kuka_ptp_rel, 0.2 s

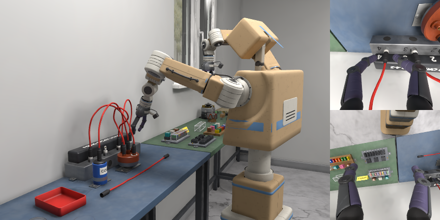R joints 152 7 -126 86 -73 62 67, 374 -165 341, 0 0 -100, 0 100 0, 126, tips 0 -74 146, 0 74 147. L joints 116 21 -121 84 -60 4 77, 554 223 144, 40 -1 -92, -20 97 -9, 37, tips 0 27 146, 0 -26 147. Torso joints 503. Base. Camera -464 1259 465, 62 -77 -15, -78 -63 0

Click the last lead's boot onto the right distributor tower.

R: PTP_REL {A1 -0.20, A2 0.08, A3 0.08, A4 0.10, A5 0.10, A6 -0.22, A7 0.16}
L: PTP_REL {A1 0.54, A2 3.20, A3 1.08, A4 6.09, A5 0.51, A6 -0.13, A7 7.24}
L: GRIP(38.3)
SET_torso({t1 1.0})
